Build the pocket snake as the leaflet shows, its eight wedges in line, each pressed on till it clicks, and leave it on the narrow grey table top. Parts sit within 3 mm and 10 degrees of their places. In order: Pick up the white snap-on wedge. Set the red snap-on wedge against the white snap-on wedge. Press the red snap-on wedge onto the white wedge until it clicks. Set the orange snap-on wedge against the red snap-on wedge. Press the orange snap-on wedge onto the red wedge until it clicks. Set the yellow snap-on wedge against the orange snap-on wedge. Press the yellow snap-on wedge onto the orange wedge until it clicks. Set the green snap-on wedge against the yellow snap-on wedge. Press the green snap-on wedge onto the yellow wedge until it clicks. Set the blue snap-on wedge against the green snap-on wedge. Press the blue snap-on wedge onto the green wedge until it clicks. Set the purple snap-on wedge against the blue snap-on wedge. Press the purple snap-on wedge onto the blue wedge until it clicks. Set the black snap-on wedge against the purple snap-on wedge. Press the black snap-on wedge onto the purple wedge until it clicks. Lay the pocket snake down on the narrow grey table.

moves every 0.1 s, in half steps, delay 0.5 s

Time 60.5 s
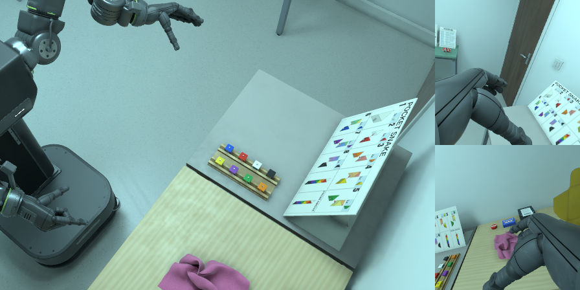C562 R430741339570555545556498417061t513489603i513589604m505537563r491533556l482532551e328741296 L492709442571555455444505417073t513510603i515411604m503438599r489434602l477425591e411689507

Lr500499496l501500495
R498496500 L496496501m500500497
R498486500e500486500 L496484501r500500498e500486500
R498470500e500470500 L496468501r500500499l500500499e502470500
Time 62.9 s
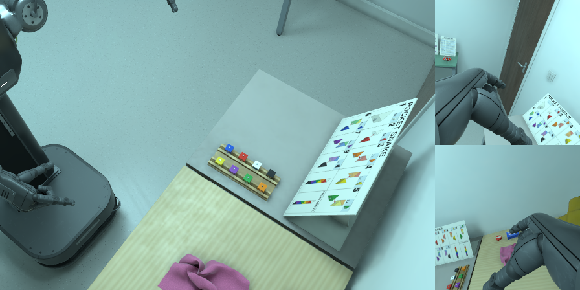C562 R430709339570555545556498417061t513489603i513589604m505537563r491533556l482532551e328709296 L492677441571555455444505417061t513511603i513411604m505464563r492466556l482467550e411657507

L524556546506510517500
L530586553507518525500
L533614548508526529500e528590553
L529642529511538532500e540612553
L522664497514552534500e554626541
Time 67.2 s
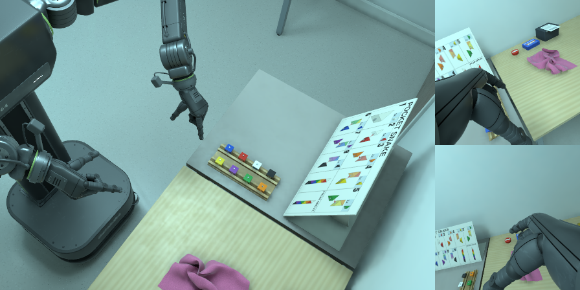C562 R462709350569555547558498418061t513489603i513589604m505537563r491533556l482532551e362709304 L502761408477592469419500559061t513511603i513411604m505464563r492466556l482467550e480715510

B532543505
B527535505
B521527504
B514519502
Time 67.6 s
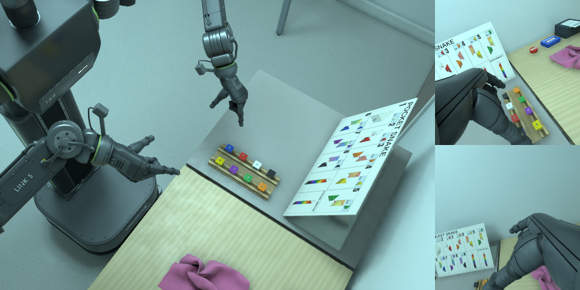C562 R492709361568555548559498420061t513489603i513589604m505537563r491533556l482532551e392709313 L530761420478592468418500557061t513511603i513411604m505464563r492466556l482467550e505715521

B507510501
hold
hold
hold
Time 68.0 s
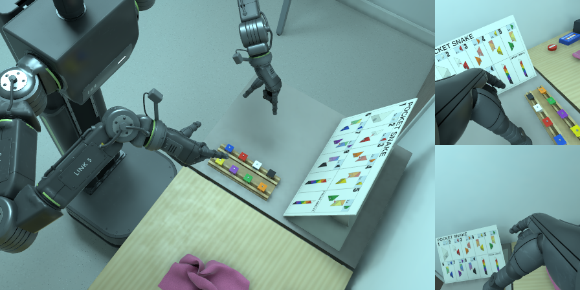C562 R511709368567555549560498420061t513489603i513589604m505537563r491533556l482532551e411709318 L549761428478592468417500556061t513511603i513411604m505464563r492466556l482467550e522715529

hold
hold
hold
hold
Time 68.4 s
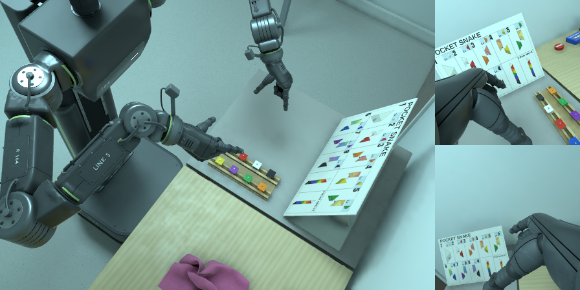C562 R514709369567555550561497420061t513489603i513589604m505537563r491533556l482532551e415709319 L551761429478592468417500555061t513511603i513411604m505464563r492466556l482467550e525715530

hold
hold
hold
hold
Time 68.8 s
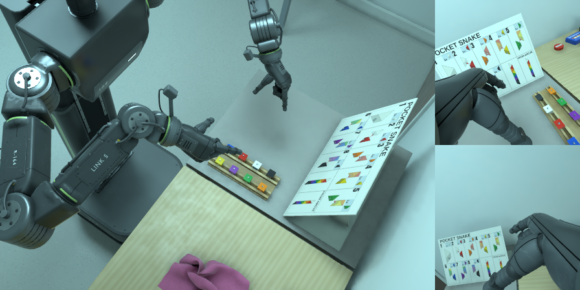C562 R514709369567555550561498420061t513489603i513589604m505537563r491533556l482532551e415709320 L551761429478592468417500555061t513511603i513411604m505464563r492466556l482467550e525715530

R500506502t500504501i500497501 L498502502t500496501i500503501
R503514505498498502500t500509501i500491501 L498506502t500491501i500509501
R508528510495496505500t500511501i500489501 L497514505t500489501i500511501
R514544515492492508500t500513500i500488500 L497520507t500487500i500512500
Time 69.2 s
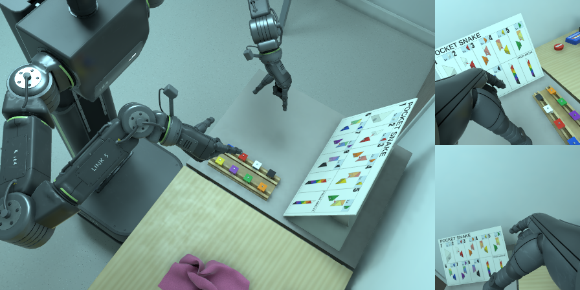C562 R514709369567555550561498420061t513489603i513589604m505537563r491533556l482532551e415709320 L551761429478592468417500555061t513511603i513411604m505464563r492466556l482467550e525715530

R521564522490490510500t500512500i500488500 L498526509t500488500i500512500
R528578527488488513500t500512500i500487500 L500530508t500488500i500513500
R533590530486486513500t500503500i500498500r500501499 L500532508t500497500i500502500
R535596531485486514500t500510499i500492499m500500499r500501498l500501499e548532514 L498532511500498500500t500490499i500508499m500500499r500500499l500500499
R535602531485486514500t499500500i500498500r500500499e549530516 L498532511t499500500i500502500r501500500l500499500
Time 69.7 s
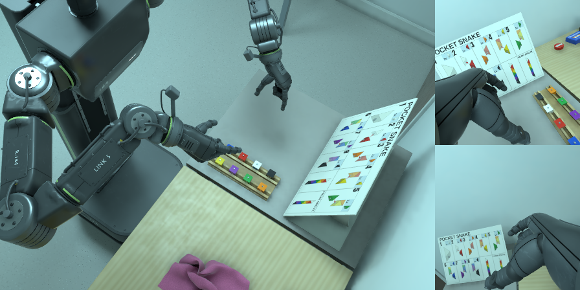C562 R515712370566557550562497421045t513499605i513578605m505537563r491533556l482532551e417711320 L551763429478592468417500556045t513501605i513422605m505464563r492466556l482467550e525715530

R534600534487486515500t500503500i500495500e551530520 L498532511t500497500i500505500r500500501l501500500
R534602534487486515500t500502500i500498500r500500501e552532521 L498544509t500498500i500502500r500500501l500500501
R536600533485486516500t501515498i501486498m500500499r500500499l500500499 L500556508t501485498i501514498m500500499r500500498l500500499
R536600533485486514500t500501500i500499500m500500501r500500501l500500501 L497564505t500499500i500501500m500500501r500500499l499500500
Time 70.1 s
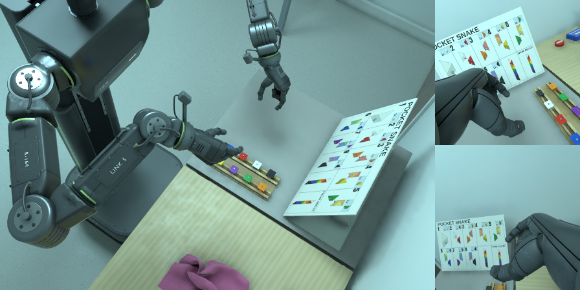C562 R520726374557565550568497427029t513510605i513568605m505537563r491534556l482532551e424716322 L551768430478592468417500555029t513490605i513432605m505464563r492466555l482467550e524716531

R536600533485486514500t500505500i500495500m500500501r501500500l501500500 L499562504t500495500i500505500m500500501l500500499
R536600533486486513500t499495501i499506501r500500501l501500501e552534534 L497556503t499505501i499494501r500500501l500500501
R535600531486486513500t500497500e553528536 L496546501t500503500l501500500
R533598532488488513500 L496528501
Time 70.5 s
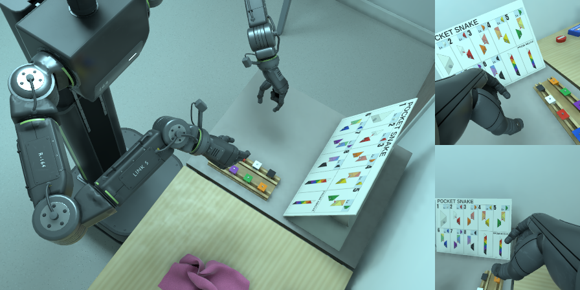C562 R527745380546574549574497433022t513515604i513562605m505537562r491534555l482533550e433721325 L551775432478592468416500555022t513485604i513438605m505464562r492466556l482467550e524718531

R531594528490492510500 L498512500
R526594525492494508500
R521594520e527544537 L498500498
R513588514e517542531
